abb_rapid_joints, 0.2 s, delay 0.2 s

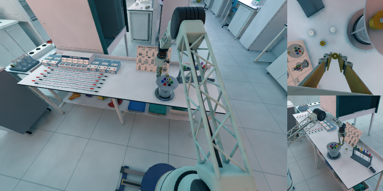R joints -13 65 67 0 47 124, 999 218 84, 2 0 -100, -93 35 -2, 29. Torso joints 241. Base. Camera 55 223 865, 62 11 -78, 18 -98 0
MoveAbsJ [-12.7,64.9,67.3,-0.3,46.6,123.6], vmax, fine, tool0;
g_MoveTo 28.7;
Set_torso [241.5];
Set_base [0.0,0.0,0.0];

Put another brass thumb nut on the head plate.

MoveAbsJ [-12.2,57.3,71.8,-0.1,50.6,116.4], vmax, fine, tool0;
g_MoveTo 10.8;
Set_base [0.0,0.1,0.0];
